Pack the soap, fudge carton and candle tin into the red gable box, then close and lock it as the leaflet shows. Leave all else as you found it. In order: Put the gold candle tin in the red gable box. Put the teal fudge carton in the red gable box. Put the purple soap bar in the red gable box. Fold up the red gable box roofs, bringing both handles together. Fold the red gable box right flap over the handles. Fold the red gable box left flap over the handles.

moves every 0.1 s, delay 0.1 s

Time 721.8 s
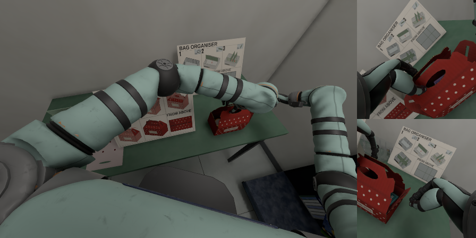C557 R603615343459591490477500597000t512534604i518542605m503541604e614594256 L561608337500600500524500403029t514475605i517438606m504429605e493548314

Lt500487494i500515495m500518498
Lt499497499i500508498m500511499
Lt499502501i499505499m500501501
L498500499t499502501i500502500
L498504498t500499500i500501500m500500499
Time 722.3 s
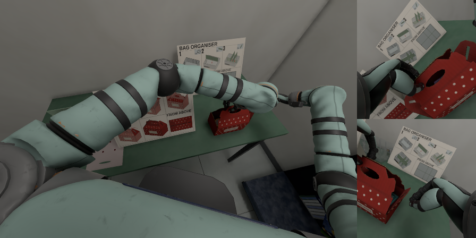C557 R603615343459591490477500597000t512534604i518542605m503541604e614594256 L561608337500600500524500403013t513470603i518445605m504444604e493548314

L498510498t500497499m500501499
L498515498t500497499i500501500
L499518498501499500500t499507502i500500501m500500502
L499519499503499501500t499508502
L499519499504500501500t500507502i500502500
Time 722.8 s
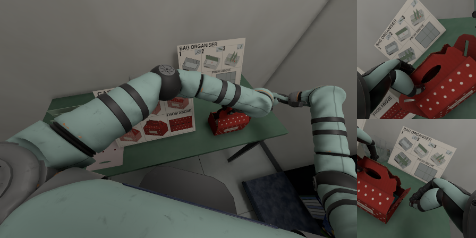C557 R603615343459591490477500597000t512534604i518542605m503541604e614594256 L561615337499600503525503403025t512479605i518441606m504441606e495552313

L499518498504500501500i500504499m500504500
L498518498503500500500
L498517497502500500500t501497499i500504499m500504499
L498516498502500500500t501496500m500503500
L498514499t500497499i499500500m499502500
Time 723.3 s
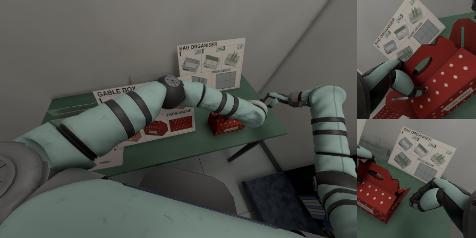C557 R603615343459591491477500597000t512534604i518542605m503541604e614594256 L561623337498600508524508403023t513480605i518445605m504444605e496557311

L499511499t500497499i500501500
L499508500t500495499i500502500m500501500
L498506500t501488497i500508498m500503499
Lt502481494i499512496m501505498
Lt502485496i499509497m500504499
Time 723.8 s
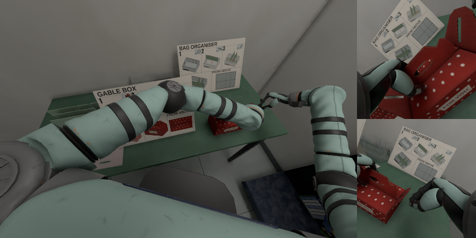C557 R603615343459591491477500597000t512534604i518542605m503541604e614594256 L561627337498600508524509403009t513471603i518449604m503448604e497560309

Lt501496499i500503500m500502500
Lt501490496i500507498m500503499
Lt503480489i500514493m500506497
Lt503479488i499515492m500507497
Lt503477488i498516492m500508497
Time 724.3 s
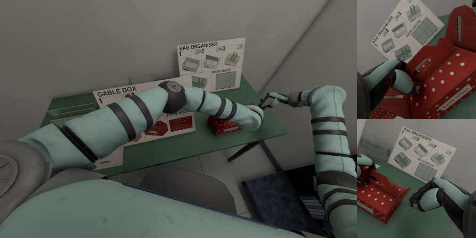C557 R603615343459591491477500597000t512534604i518542605m503541604e614594256 L561627337498600508524509403000t514464601i520454603m503453603e497560309

hold
Lt502477487i495516492m501507497
hold
hold
hold
hold
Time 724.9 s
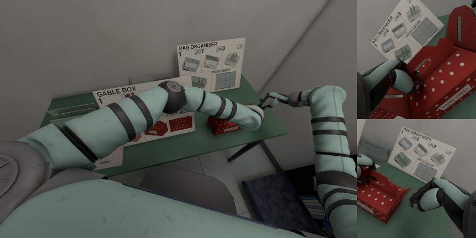C557 R603615343459591491477500597000t512534604i518542605m503541604e614594256 L561627337498600509524509403000t513463601i517454603m504453603e497560309

L498500498506500502500e504506494
L498500497512500503500e506513490
L499501496514500503500e507517488
L499501497513500503500e507517487
L498501498508500502500
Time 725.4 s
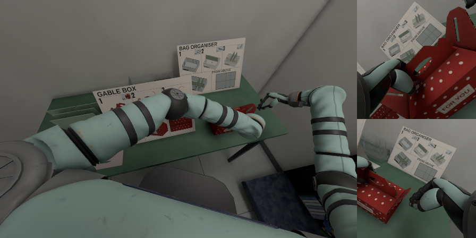C557 R603615343459591491477500597000t512534604i518542605m503541604e614594256 L562627336494597525523525406000t513463601i517454603m504453604e499564306

Lt504479488i500518491m500509496
hold
hold
hold
hold
R495500498
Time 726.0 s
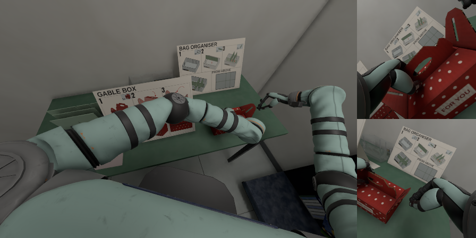C557 R603615343459591491477500597000t512534604i518542605m503541604e613594256 L561628336493595529523530407000t513463601i516454604m503453604e499567305

R490500496500501500500 L498500499499499500500
R485498495 L498500500498499500500
R482494496
R482494496
R482496496
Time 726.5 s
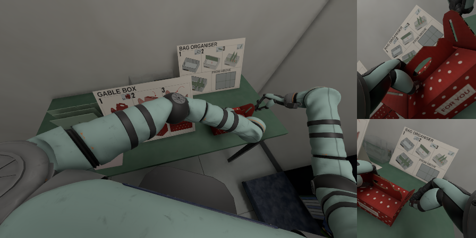C557 R596614341459591491478500598000t512534604i518542605m503541604e613597254 L562628336493596527523528407000t513463601i516454604m503453604e499567304

R484497496499500500500
R487498497
R489500497500500500500t500503499 Lt503480489i501518490
R491500498
R492500498
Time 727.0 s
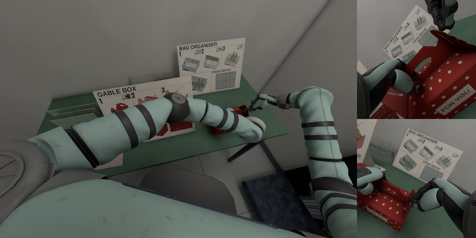C557 R590614340459591491478500598000t512534604i518542605m503541604e612598252 L562628336493596527523528407000t513463601i516454603m503453604e500567304

R493500498
hold
hold
hold
R496500499
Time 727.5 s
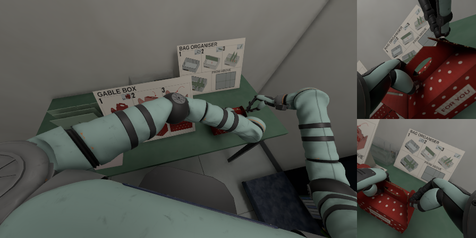C557 R588615339459591490478500598000t512534604i518542605m503541604e611599252 L562628336493596527523528407000t513463601i516454603m503453604e500567304

R494501498
R493501498
R494500499t501503499 Lt502484492i500514493m501507496
R496499499t501504499 Lt501494498i500505498m501502499
Rt501503499 Lt500501500i501500500m500499500
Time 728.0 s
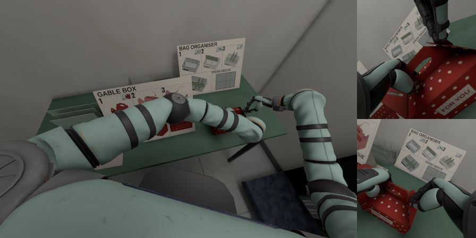C557 R586616339459591491478500598000t512534604i518541605m503541604e611600252 L562628336493596527523528407000t513463601i516454603m503453604e500567304

Ri500498499 Lt500501500i501499500m500499500
Lt500502500i500499500m499499500
Lt500503501i500498500m500498500
Lt500503501
Rt501504499i499497499 Li500499500
L497498499498500499500t500504501i500501500
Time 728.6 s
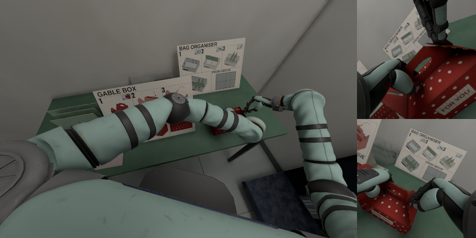C557 R585616339459591490478500598000t512534604i518542605m503541604e611600252 L562628336493596527523528407001t513464601i517450604m503450604e500567304

L495492500492501496500
Rt501503499i500497499 L494484501487502493500t500504501
L492480501484502492500m500499500
L491479500485502492500t500504502i500498501m500498501
L488477497496501492500t500505502i501496501
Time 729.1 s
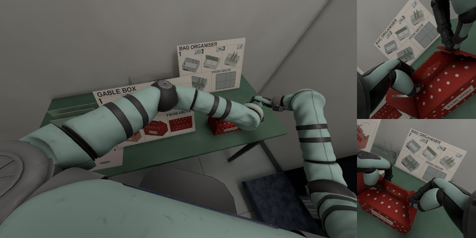C557 R585616339459591490478500598000t512534604i518542605m503541604e611600251 L559622336504600508523507403006t513469602i517451604m503449604e492563312

Ri500498499 L483474494507499491500t500503502i501499501m501501501
L478474493509499490500t500499501i501503500m501505500
L475478491506500489500i500504500e467506514
Rt500503499 L472484490501501487500t500497501i500504500m500505500e457528509
L469490491497501485500t500497500i500504500m500505500e451534505
